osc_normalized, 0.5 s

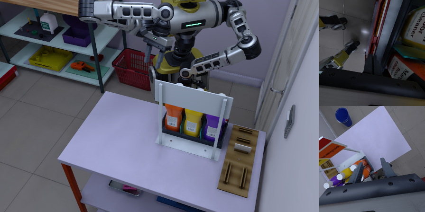R 297 -251 341, 19 -32 -93, -85 -53 1, 50. L 269 -93 21, 7 -6 -100, 79 -61 9, 2. Base. Camera 1253 -517 1103, -67 21 -72, 30 96 0

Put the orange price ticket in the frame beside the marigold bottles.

[0.000, 0.000, 0.000, 0.000, 0.000, 0.000, 0.10, 0.001, -0.001, -0.037, 0.004, 0.004, 0.001, 1.00, 0.000, 0.000, 0.000]
